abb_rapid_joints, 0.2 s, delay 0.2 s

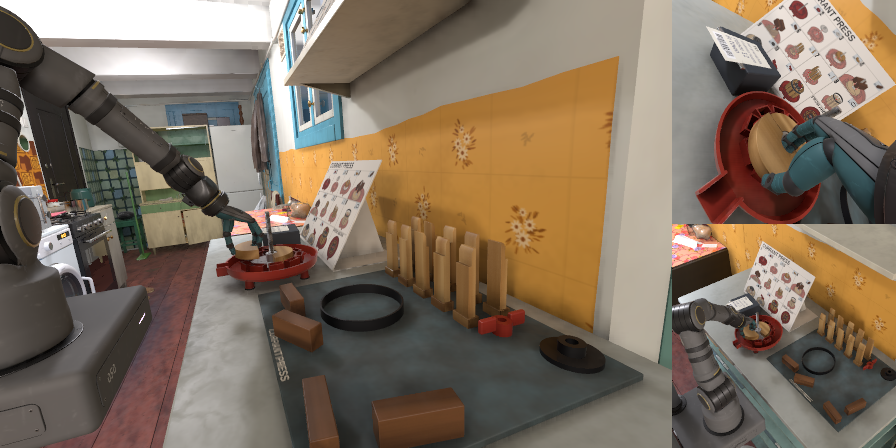R joints -98 22 -49 123 -26 15 64, 364 305 83, 0 0 -100, 97 25 0, 36, tips 13 15 104, 17 63 105, 4 63 105. Torso joints 562. Base. Camera 353 -484 282, 29 93 -20, 95 -31 -8
MoveAbsJ [-97.6,21.7,-49.3,122.5,-25.7,15.2,63.6], vmax, fine, tool0;
g_MoveTo 35.7;
Set_thumb [13.0,14.6,104.4];
Set_index [17.4,62.5,105.3];
Set_middle [4.4,63.1,105.2];
Set_torso [561.7];
Set_base [0.0,0.0,0.0];

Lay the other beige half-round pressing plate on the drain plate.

MoveAbsJ [-96.0,22.9,-48.1,121.9,-24.9,14.3,63.4], vmax, fine, tool0;
g_MoveTo 21.1;
Set_thumb [14.9,36.9,99.3];
Set_index [17.6,48.5,102.4];
Set_middle [3.8,54.7,103.1];
Set_base [0.2,0.1,0.0];
